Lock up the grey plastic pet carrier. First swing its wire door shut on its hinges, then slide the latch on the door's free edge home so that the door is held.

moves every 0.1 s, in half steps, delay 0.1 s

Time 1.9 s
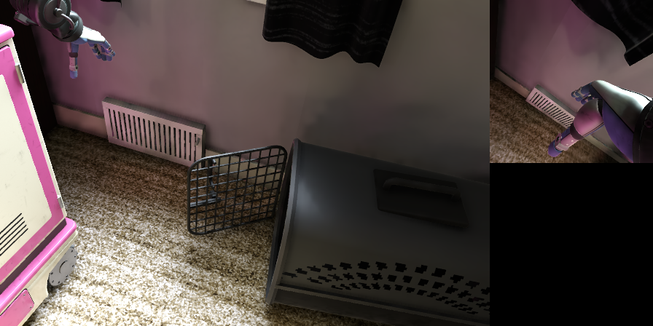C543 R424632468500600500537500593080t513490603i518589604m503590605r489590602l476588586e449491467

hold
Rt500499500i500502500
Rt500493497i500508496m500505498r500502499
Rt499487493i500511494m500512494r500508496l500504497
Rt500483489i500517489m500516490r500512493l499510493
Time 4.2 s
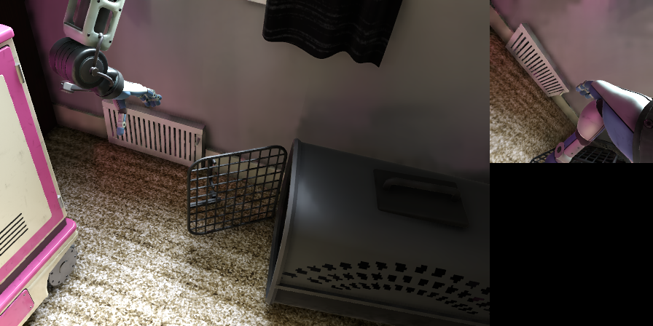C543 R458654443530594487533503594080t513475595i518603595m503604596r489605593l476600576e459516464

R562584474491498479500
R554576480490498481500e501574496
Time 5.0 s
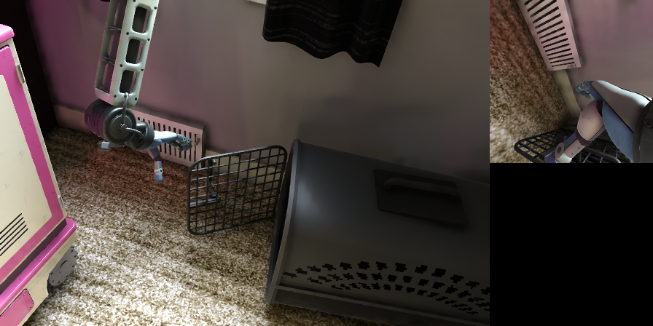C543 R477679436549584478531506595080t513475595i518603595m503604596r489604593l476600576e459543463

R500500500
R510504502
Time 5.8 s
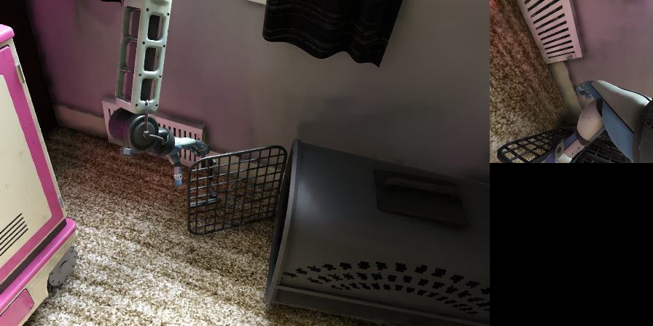C543 R490684438549584478531506595080t513475595i518603595m503604596r489605593l476600576e461545460

R534512478
R523506473499498498500
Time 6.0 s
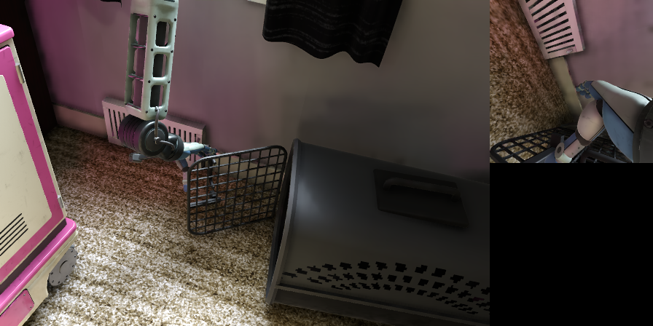C543 R494686436549585479530506595080t513475595i518603595m503604596r489605593l476600576e463547457

R516504469497496495500
R511504464493494494500
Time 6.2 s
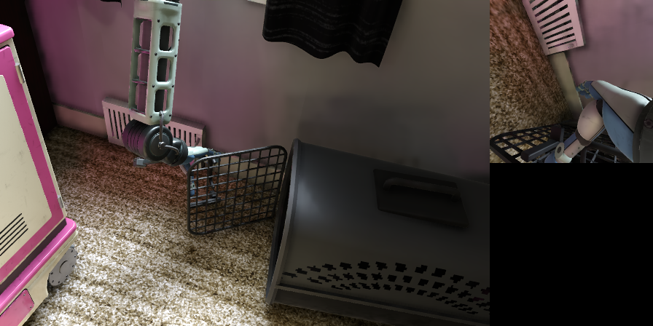C543 R497686433550584479530506595080t513475595i518603595m503604596r489605593l476600576e464548455

R513504456492490492500
R520504445488486489500
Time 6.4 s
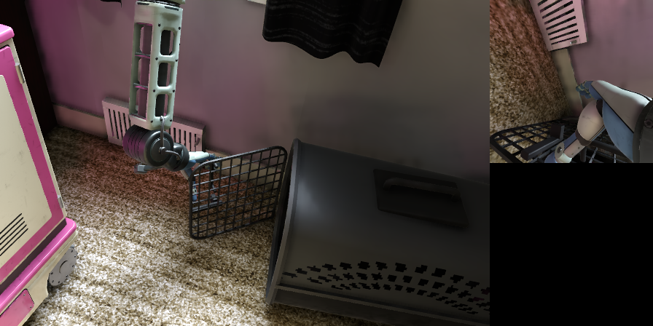C543 R498687429553582478527508596080t513475595i518603595m503604596r489605593l476600576e464550454

R531506433487484486500
R539508427486482482500
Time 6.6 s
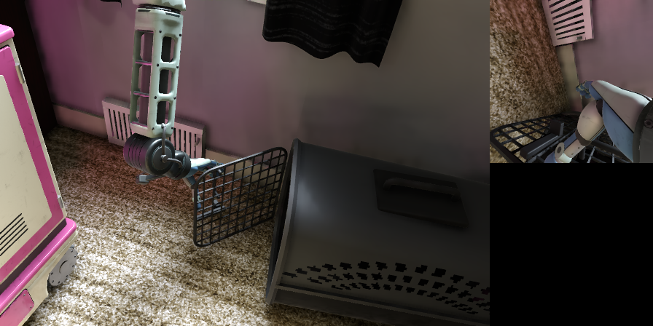C543 R501687422557579478522511597080t513475595i518603595m503604596r489605593l476600576e465553453

R547508427486480480500
R556506431487478478500
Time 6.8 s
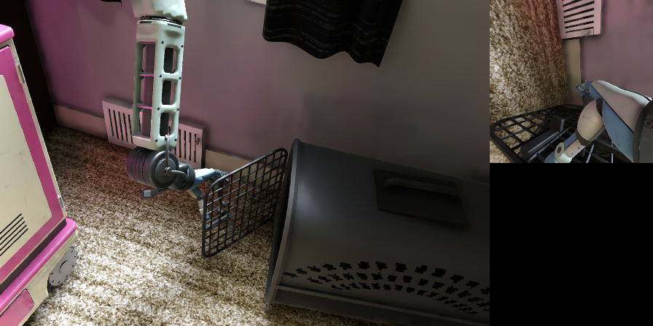C543 R506688414564573478516515598080t513475595i518603595m503604596r489605593l476600576e465557451

R561506437489480477500
R565506444491480477500
